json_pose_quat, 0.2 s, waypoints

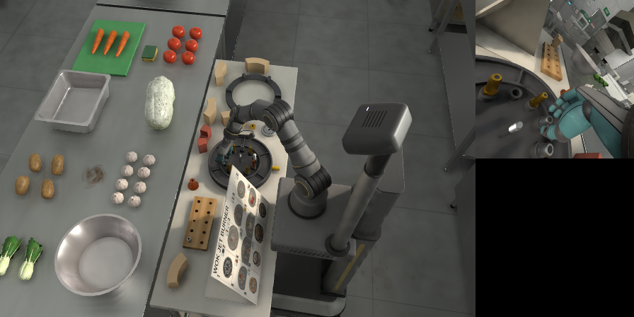R 415 -193 63, 0 0 -100, 53 85 0, 26, tips 12 19 105, 18 59 106, 3 58 105. Base. Camera 181 781 1560, 10 -55 -83, -99 -16 -1
{"arm": {"position": [0.415, -0.193, 0.063], "rotation": [0.000, 0.274, 0.962, 0.000], "gripper": 0.026, "thumb": [0.012, 0.019, 0.105], "index": [0.018, 0.059, 0.106], "middle": [0.003, 0.058, 0.105]}, "base": [0.000, 0.000, 0.000]}

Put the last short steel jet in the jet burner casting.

{"arm": {"position": [0.430, -0.166, 0.092], "rotation": [0.000, 0.257, 0.966, 0.000], "gripper": 0.032, "thumb": [0.013, 0.017, 0.105], "index": [0.018, 0.061, 0.106], "middle": [0.003, 0.062, 0.105]}}
